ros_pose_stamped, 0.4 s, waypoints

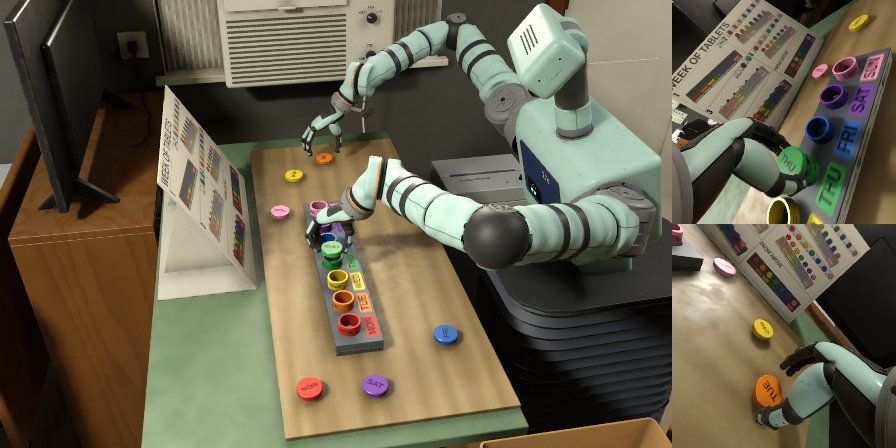R 522 -417 45, 0 1 -100, 100 0 0, 57, tips 13 4 105, 18 74 105, 4 74 105. L 572 27 77, 0 0 -100, -90 43 0, 37, tips 14 -15 104, 18 -64 105, 4 -65 105. Base. Camera 734 1069 871, -13 -81 -57, -99 17 -1
right_pose: {position: {x: 0.5215, y: -0.4169, z: 0.0449}, orientation: {x: -0.708, y: -0.706, z: -0.004, w: 0.003}}
right_gripper: {position: 0.0572}
right_thumb: {thumb_x: 0.0128, thumb_y: 0.0045, thumb_z: 0.1046}
right_index: {index_x: 0.0179, index_y: 0.0743, index_z: 0.1054}
right_middle: {middle_x: 0.0035, middle_y: 0.0743, middle_z: 0.1053}
left_pose: {position: {x: 0.5723, y: 0.0269, z: 0.0766}, orientation: {x: 0.534, y: -0.846, z: 0.000, w: 0.001}}
left_gripper: {position: 0.0368}
left_thumb: {thumb_x: 0.0138, thumb_y: -0.0148, thumb_z: 0.1045}
left_index: {index_x: 0.0180, index_y: -0.0638, index_z: 0.1053}
left_middle: {middle_x: 0.0036, middle_y: -0.0646, middle_z: 0.1051}
base: {forward: 0.0000, left: 0.0000, turn_left: 0.000}

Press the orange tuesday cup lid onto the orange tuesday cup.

right_pose: {position: {x: 0.5216, y: -0.4168, z: 0.0449}, orientation: {x: -0.708, y: -0.706, z: -0.004, w: 0.003}}
right_gripper: {position: 0.0576}
right_thumb: {thumb_x: 0.0130, thumb_y: 0.0042, thumb_z: 0.1046}
right_index: {index_x: 0.0177, index_y: 0.0750, index_z: 0.1054}
right_middle: {middle_x: 0.0035, middle_y: 0.0744, middle_z: 0.1053}
left_pose: {position: {x: 0.5713, y: 0.0262, z: 0.0675}, orientation: {x: 0.533, y: -0.846, z: 0.000, w: 0.001}}
left_gripper: {position: 0.0212}
left_thumb: {thumb_x: 0.0147, thumb_y: -0.0359, thumb_z: 0.0995}
left_index: {index_x: 0.0169, index_y: -0.0487, index_z: 0.1023}
left_middle: {middle_x: 0.0036, middle_y: -0.0576, middle_z: 0.1041}
